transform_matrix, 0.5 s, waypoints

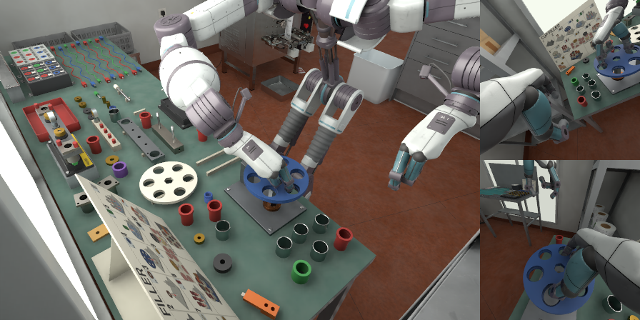R 565 360 125, -46 0 -89, -1 100 0, 52, tips 21 8 153, 21 105 155, 9 56 79. L 416 598 227, 0 1 -100, -100 -9 0, 38, tips 23 -18 143, 22 -99 145, 9 -54 93. Base. Camera 1019 753 710, -48 -57 -67, -78 62 3
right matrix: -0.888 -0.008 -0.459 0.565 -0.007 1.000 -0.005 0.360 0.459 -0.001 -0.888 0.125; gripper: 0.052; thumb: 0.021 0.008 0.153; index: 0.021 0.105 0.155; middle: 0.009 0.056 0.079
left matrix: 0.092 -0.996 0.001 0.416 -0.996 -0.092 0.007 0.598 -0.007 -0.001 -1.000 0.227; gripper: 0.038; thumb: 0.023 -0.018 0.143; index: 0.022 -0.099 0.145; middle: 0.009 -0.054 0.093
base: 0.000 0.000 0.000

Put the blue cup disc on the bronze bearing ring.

right matrix: -0.892 0.001 -0.452 0.565 0.004 1.000 -0.005 0.357 0.452 -0.006 -0.892 0.094; gripper: 0.036; thumb: 0.023 0.031 0.152; index: 0.024 0.083 0.153
left matrix: 0.092 -0.996 0.002 0.416 -0.996 -0.092 0.006 0.598 -0.006 -0.002 -1.000 0.227; index: 0.023 -0.098 0.145
